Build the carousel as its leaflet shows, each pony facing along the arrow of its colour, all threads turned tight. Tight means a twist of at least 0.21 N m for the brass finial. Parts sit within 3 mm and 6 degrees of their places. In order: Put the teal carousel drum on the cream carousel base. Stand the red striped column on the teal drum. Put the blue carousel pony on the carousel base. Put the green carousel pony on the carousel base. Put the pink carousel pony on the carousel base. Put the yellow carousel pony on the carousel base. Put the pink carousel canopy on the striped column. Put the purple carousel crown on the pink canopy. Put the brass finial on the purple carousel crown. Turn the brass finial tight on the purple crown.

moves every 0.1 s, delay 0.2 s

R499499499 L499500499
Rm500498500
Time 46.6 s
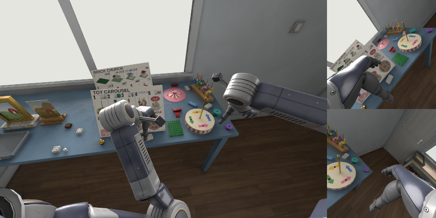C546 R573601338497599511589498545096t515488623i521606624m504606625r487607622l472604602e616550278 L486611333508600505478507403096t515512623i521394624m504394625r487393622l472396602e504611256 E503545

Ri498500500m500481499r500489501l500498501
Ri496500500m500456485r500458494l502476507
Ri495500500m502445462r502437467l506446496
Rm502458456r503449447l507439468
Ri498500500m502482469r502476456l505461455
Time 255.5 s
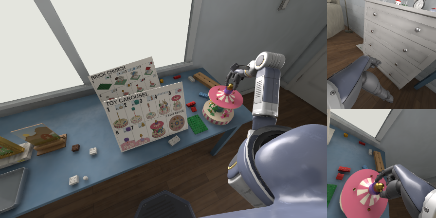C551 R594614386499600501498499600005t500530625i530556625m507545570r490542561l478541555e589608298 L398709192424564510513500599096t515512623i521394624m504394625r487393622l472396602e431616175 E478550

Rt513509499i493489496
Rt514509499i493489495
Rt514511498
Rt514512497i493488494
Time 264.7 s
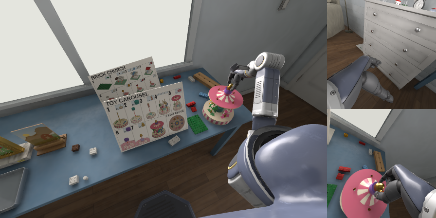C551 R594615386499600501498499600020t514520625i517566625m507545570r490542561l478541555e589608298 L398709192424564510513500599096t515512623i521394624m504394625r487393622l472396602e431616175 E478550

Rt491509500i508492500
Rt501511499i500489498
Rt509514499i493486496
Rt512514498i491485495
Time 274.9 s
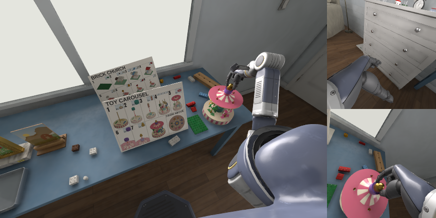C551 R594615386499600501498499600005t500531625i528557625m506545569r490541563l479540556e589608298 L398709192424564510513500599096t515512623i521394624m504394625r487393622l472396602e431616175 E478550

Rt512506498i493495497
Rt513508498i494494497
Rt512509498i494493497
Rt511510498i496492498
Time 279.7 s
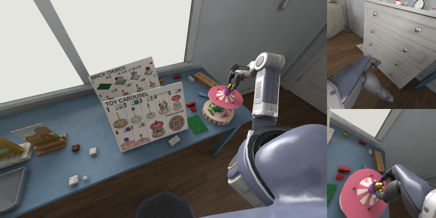C551 R594615386499600501498499600017t513523625i516565625m506545569r490541563l479540556e589608297 L398709192424564510513500599096t515512623i521394624m504394625r487393622l472396602e431616175 E478550

Rt486505500i514495500
Rt485509500i514492500
Rt491509499i507492499
Rt500510499i500491498
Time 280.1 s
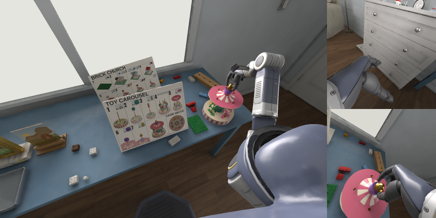C551 R594615386499600501498499600014t500525625i530563625m506545569r490541563l479540556e589608298 L398709192424564510513500599096t515512623i521394624m504394625r487393622l472396602e431616175 E478550

Rt507510500i494490498
Rt509510500i494490498
Rt509506500i494493498
Rt510505500
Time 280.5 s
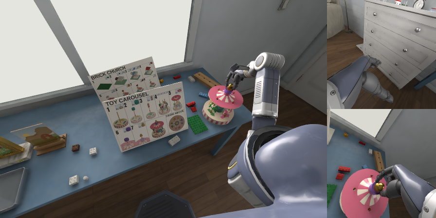C551 R594615386499600501498499600004t499532625i530557625m506545569r490541563l479540556e589608298 L398709192424564510513500599096t515512623i521394624m504394625r487393622l472396602e431616175 E478550

Rt511505499i494494497
Rt512505499i494494497
Rt512506499i493494497
Rt513507499i493494497
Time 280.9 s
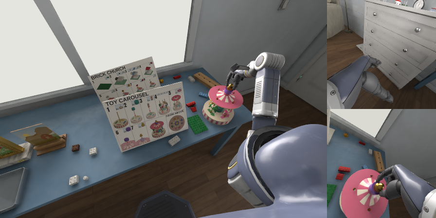C551 R594615386499600501498499600007t501530624i527559625m506545569r490541563l479540556e589608297 L398709192424564510513500599096t515512623i521394624m504394625r487393622l472396602e431616175 E478550

Rt512508498i493493497
Rt511509498i495492497
Rt509510497i497491497
Rt503499500i498502500
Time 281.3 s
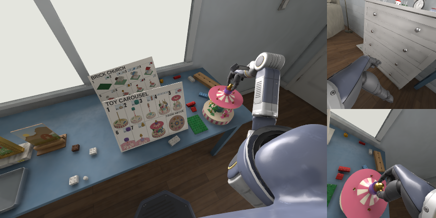C551 R594615386499600501498499600014t511525625i517563625m506545569r490541563l479540556e589608297 L398709192424564510513500599096t515512623i521394624m504394625r487393622l472396602e431616175 E478550

Rt501496500i499505500
Rt499496500i501505500
R499499499t494499500i506502500
Rt488503500i512497500
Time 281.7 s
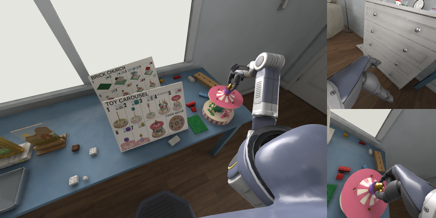C551 R594615386499600501498499600018t513522625i515566625m506545569r490541563l479540556e589608297 L398709192424564510513500599096t515512623i521394624m504394625r487393622l472396602e431616175 E478550

Rt485507500i515493500
Rt489509500i510492500
Rt497509499i503492499
Rt505511499i496490498
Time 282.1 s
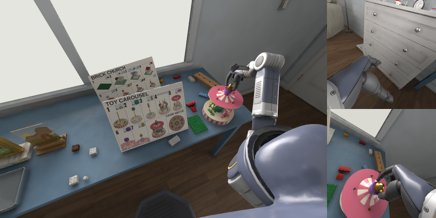C551 R594615386499600501498499600012t498526625i531562625m506545569r490541563l479540556e589608297 L398709192424564510513500599096t515512623i521394624m504394625r487393622l472396602e431616175 E478550

Rt509511499i494490497
Rt509506500i495493498
Rt509505500i495494498
Rt510504500i495495498
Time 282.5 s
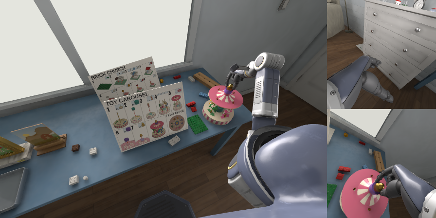C551 R594615386499600501498499600003t499533624i529557625m506545569r490541563l479540556e589608297 L398709192424564510513500599096t515512623i521394624m504394625r487393622l472396602e431616175 E478550

Rt510505499i494495497
Rt511505499i493495497
Rt512506498i493494497
Rt512507498i494494497
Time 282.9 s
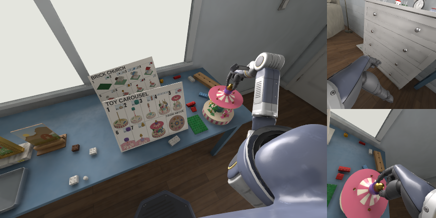C551 R594615386499600501498499600009t503528625i525560625m506545569r490541563l479540556e589608297 L398709192424564510513500599096t515512623i521394624m504394625r487393622l472396602e431616175 E478550

Rt511509498i495493498
Rt510510498
Rt505500500i497502500
Rt503497500i498505500
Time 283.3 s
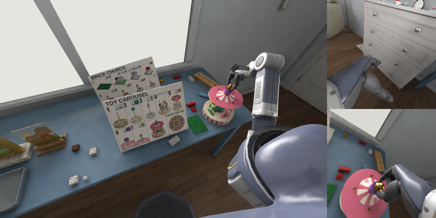C551 R594615386499600501498499600013t511525625i517562625m506545569r490541563l479540556e589608297 L398709192424564510513500599096t515512623i521394624m504394625r487393622l472396602e431616175 E478550

Rt502496500i499505500
Rt497498500i504503500
Rt490501500i510499500
Rt485506500i514495500
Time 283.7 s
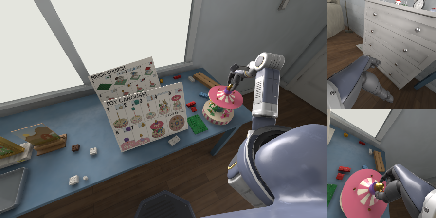C551 R594615386499600501498499600019t514522625i516567625m506545569r490541563l479540556e589608297 L398709192424564510513500599096t515512623i521394624m504394625r487393622l472396602e431616175 E478550

Rt486508500i513493500
Rt493509499i506492499
Rt502510499i499491498
Rt508511499i494489497
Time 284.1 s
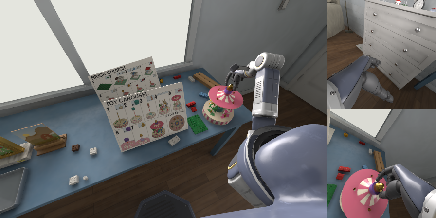C551 R594615386499600501498499600009t497528625i532561625m506545569r490541563l479540556e589608298 L398709192424564510513500599096t515512623i521394624m504394625r487393622l472396602e431616175 E478550

Rt510506500i494492498
hold
Rt509504500i495495498
Rt510505500i494495498
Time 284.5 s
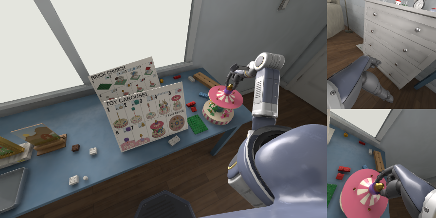C551 R594615386499600501498499600003t500532624i529557625m506545569r490541563l479540556e589608297 L398709192424564510513500599096t515512623i521394624m504394625r487393622l472396602e431616175 E478550

Rt511505499i493495497
Rt512505498i493495497
Rt513506498i494494497
Rt513508498i494494497
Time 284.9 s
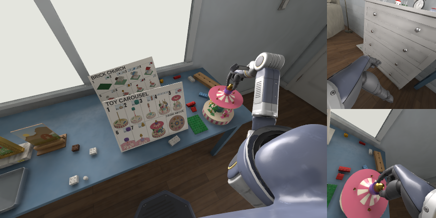C551 R594615386499600501498499600008t502529624i524560625m506545569r490541563l479540556e589608297 L398709192424564510513500599096t515512623i521394624m504394625r487393622l472396602e431616175 E478550

Rt513509499
Rt509510499
Rt507506499i499496499
Rt505499500i499503500
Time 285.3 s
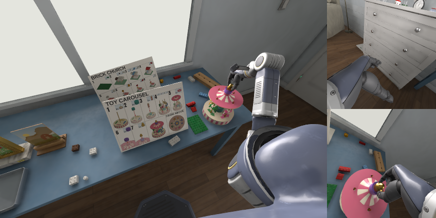C551 R594615386499600501498499600013t509525625i517562625m506545569r490541563l479540556e589608297 L398709192424564510513500599096t515512623i521394624m504394625r487393622l472396602e431616175 E478550

Rt505495500i499506500
hold
hold
hold
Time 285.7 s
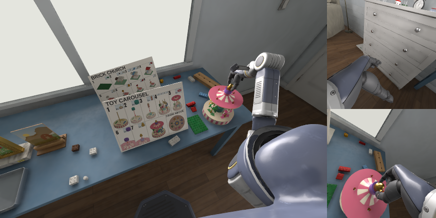C551 R594615386499600501498499600020t513521625i516567625m506545569r490541563l479540556e589608298 L398709192424564510513500599096t515512623i521394624m504394625r487393622l472396602e431616175 E478550

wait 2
Rt501502500i500502501m500500502r500500502l500500501
Rr500499503l500500502
Rt501501500i499503501m500500502r500499503
R500497499t501493500i500509500m500500502l500500502
R500493499l500499501
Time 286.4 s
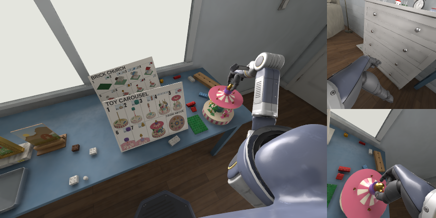C551 R594615386499600501498499600021t514522625i515571626m506545571r490540565l479540558e589608298 L398709192424564510513500599096t515512623i521394624m504394625r487393622l472396602e431616175 E478550

R499488499m500500502
R499483499i500502500m500499502l500499501
R500482499e507490504
R500484499
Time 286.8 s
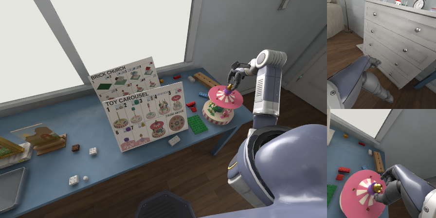C551 R594611386499600501498499600032t515515625i515579626m506544573r490540566l478539559e590606299 L398709192424564510513500599096t515512623i521394624m504394625r487393622l472396602e431616175 E478550

R500490498
R499495499
R499498499
hold
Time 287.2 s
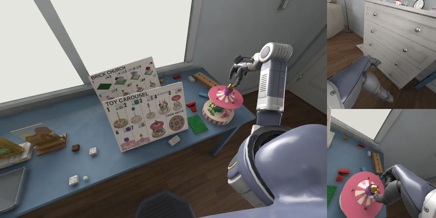C551 R594606386499600501498499600032t515515625i515579626m506544574r490540566l478539560e592603300 L398709192424564510513500599096t515512623i521394624m504394625r487393622l472396602e431616175 E478550

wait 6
Rt500496501i501505501m499500506
Rt500488501i503514501m499503523
Rt500480500i505520500m499525544
Rt500478498i506518499m500557543
Ri506513497m501558526
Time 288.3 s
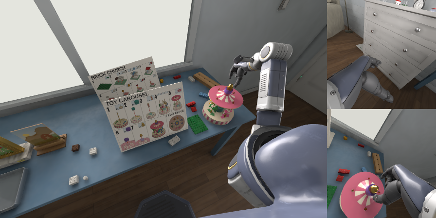C551 R594606386499600501498499600044t515507626i517589627m506544590r490540566l478539560e592603300 L398709192424564510513500599096t515512623i521394624m504394625r487393622l472396602e431616175 E478550

Rm502535506
Rm501515499
hold
hold
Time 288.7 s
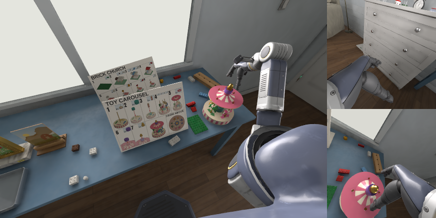C551 R594606386499600501498499600096t515489623i523602626m506601626r490540566l478539560e592603300 L398709192424564510513500599096t515512623i521394624m504394625r487393622l472396602e431616175 E478550

hold
hold
R500503498t500507501i500499500m500496500
R500507497t500509501i500498500m500494500
R500510497t500508501
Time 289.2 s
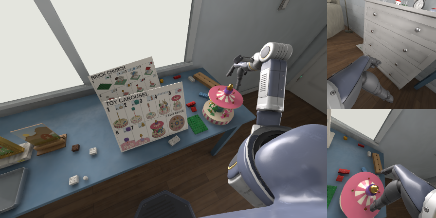C551 R594606386499600501498499600096t515488623i524602626m506606625r490540566l478539560e592604300 L398709192424564510513500599096t515512623i521394624m504394625r487393622l472396602e431616175 E478550

R499510498t500506500m500494500
R499511498t500505500m500494500
R500511497499500500500t500505500m500494500
R501509497t500506500i500508498m500494501
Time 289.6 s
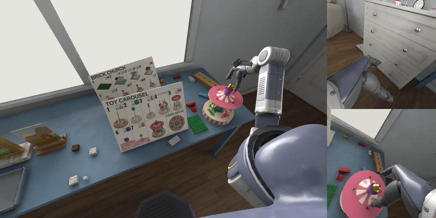C551 R594611386499600501498499600083t515499624i523596627m506599625r490540566l478539560e590607298 L398709192424564510513500599096t515512623i521394624m504394625r487393622l472396602e431616175 E478550

R500508498t500506500m500494500
R500505498500500499500t500505500m500495500
Rt500505500m500495500
Rt500504500m500495500
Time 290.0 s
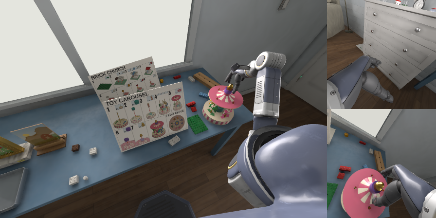C551 R594615385499600500498500600077t515505624i523601626m506592625r490540566l478539560e590608297 L398709192424564510513500599096t515512623i521394624m504394625r487393622l472396602e431616175 E478550

Rt500504500m500495500
Rt500504500m500495500
Rt500504500m500495500
Rm500495500
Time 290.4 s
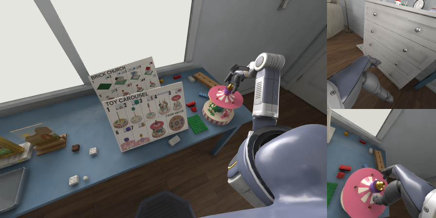C551 R594615385500600500498500600070t515510624i523603625m506586625r490540566l478539560e590608297 L398709192424564510513500599096t515512623i521394624m504394625r487393622l472396602e431616175 E478550

Rt500503500m500495500
Rt500503500m500495500
Rm500495500
Rt500502500m500495500
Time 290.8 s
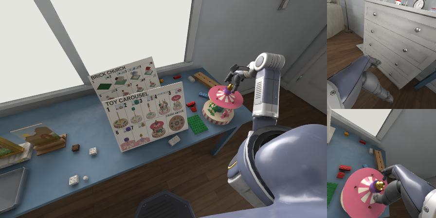C551 R594615385500600500498500600062t515514624i523603625m506579625r490540566l478539560e590608297 L398709192424564510513500599096t515512623i521394624m504394625r487393622l472396602e431616175 E478550

Rt500502500m500495500
Rt500502500m500495500
Rt500502500m500495500
Rt500502500m500495500
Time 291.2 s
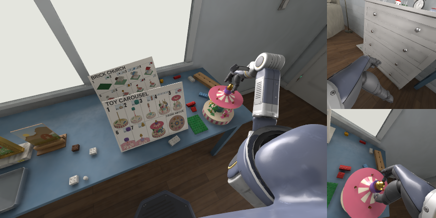C551 R594615385500600500498500600056t515517624i523603625m506573625r490540566l478539560e590608297 L398709192424564510513500599096t515512623i521394624m504394625r487393622l472396602e431616175 E478550

Rt500502500m500495500
Rt500498500m500495500
Rm500495500
Rt500501499i500499500m500499499
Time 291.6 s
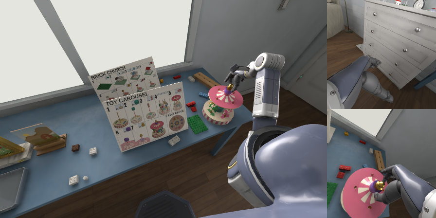C551 R594615385500600500498500600052t515519624i523603625m506567625r490540566l478539560e590608297 L398709192424564510513500599096t515512623i521394624m504394625r487393622l472396602e431616175 E478550

Rt500511499i500495502m500496498r500500498l501500498
Rt501520496i500491502m500492496r500500497
Rt502523494i500488502m500489495l501501497
Rt501516495i500491502r500500497l501500497
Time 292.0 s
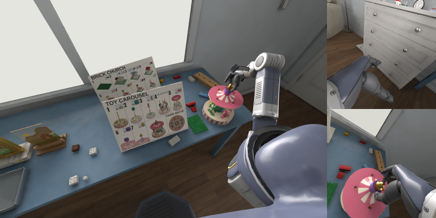C551 R594615385500600500498500600040t515527623i523598626m506565625r490540564l479539558e590608297 L398709192424564510513500599096t515512623i521394624m504394625r487393622l472396602e431616175 E478550

Rt502517495i500492501m499486495r500500497
Rr500500497l500500498
Rm499485495r500500497l500500498
Rt501517495i500498499m500484494l500500498
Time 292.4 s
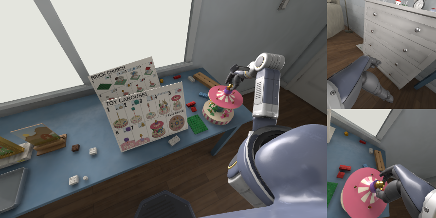C551 R594615385500600500498500600031t516529623i523587628m506565625r491540561l479539555e589608297 L398709192424564510513500599096t515512623i521394624m504394625r487393622l472396602e431616175 E478550

Rr500501497l500501498
Rt501518495i500498499l500501498
R498499500t501519494m499483493
Ri500498499m498482493r499501499l500501499
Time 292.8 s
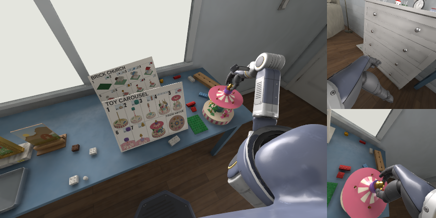C551 R594615385500600500498500600030t516529623i523584627m507564625r491541557l479540552e589608297 L398709192424564510513500599096t515512623i521394624m504394625r487393622l472396602e431616175 E478550

hold
Rt502520494m499481493r499501499l500501499
hold
Rt501511497m500491497
Rt499500499m499500499l500500501
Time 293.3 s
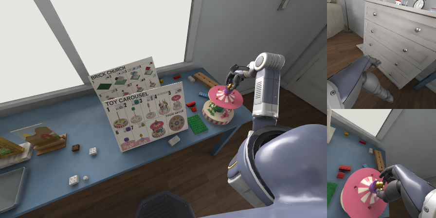C551 R594615385500600500498500600029t515529623i523582626m506564626r490542557l478541551e590608297 L398709192424564510513500599096t515512623i521394624m504394625r487393622l472396602e431616175 E478550

Rt499499499i500502500m499502499r500500501
Rt500499499m499502499
Ri500499500
Ri500496500
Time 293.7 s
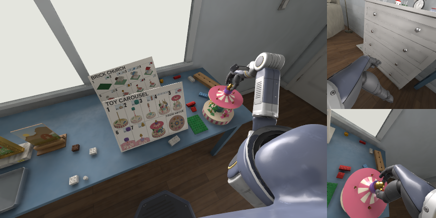C551 R594615385500600500498500600033t515526623i523583626m506565626r490542557l478541552e590608297 L398709192424564510513500599096t515512623i521394624m504394625r487393622l472396602e431616175 E478550

Rt501501500i500494500
Rt501501501i500494500
Ri500494500
Ri500494499
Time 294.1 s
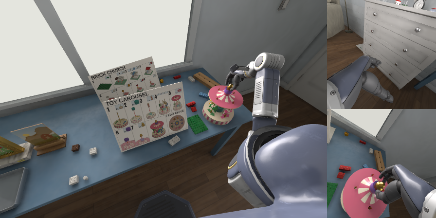C551 R594615385500600500498500600031t515526623i523578626m505566625r490542557l478541552e590608297 L398709192424564510513500599096t515512623i521394624m504394625r487393622l472396602e431616175 E478550

Ri500493499
hold
hold
hold
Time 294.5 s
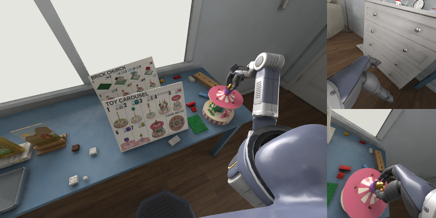C551 R594615385500600500498500600027t515526624i523570625m505566625r490542557l478541552e590608297 L398709192424564510513500599096t515512623i521394624m504394625r487393622l472396602e431616175 E478550

hold
Rt500502499
Rt500498501i501495500m501495500r500498509l501498508
hold
R500500499i500495500m501500500
R500500498t500499500i500495500
